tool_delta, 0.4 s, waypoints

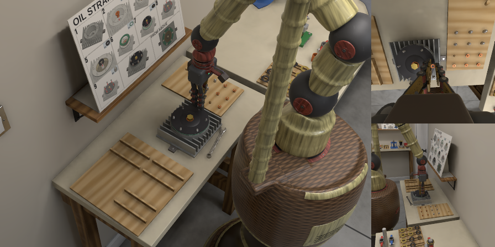R 82 1232 1129, 0 100 1, 58 -1 82, 10. Camera 1329, 2 77 64, 100 -3 0

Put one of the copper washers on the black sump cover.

R499497507500500500498
